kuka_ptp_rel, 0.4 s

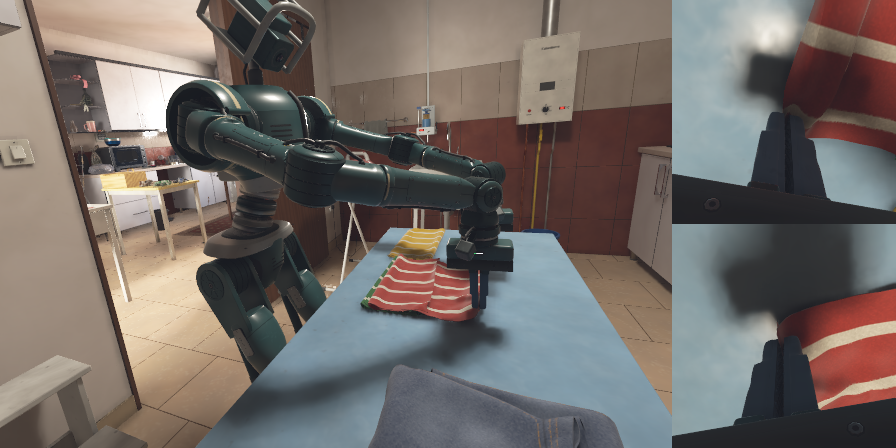R joints 72 19 -88 60 -104 77 -48, 572 -127 844, 3 0 -100, -100 0 -3, 3. L joints 72 15 -86 54 74 -78 -51, 587 126 844, 3 1 -100, -100 0 -3, 2. Torso joints 433. Base. Camera 574 -763 1172, -40 88 -25, 91 40 -8

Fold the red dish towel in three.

R: PTP_REL {A1 2.18, A2 6.14, A3 -0.18, A4 14.36, A5 -2.74, A6 1.20, A7 8.74}
R: GRIP(0.4)
L: PTP_REL {A1 1.79, A2 7.42, A3 0.27, A4 17.00, A5 -3.17, A6 -1.61, A7 9.49}
L: GRIP(4.4)
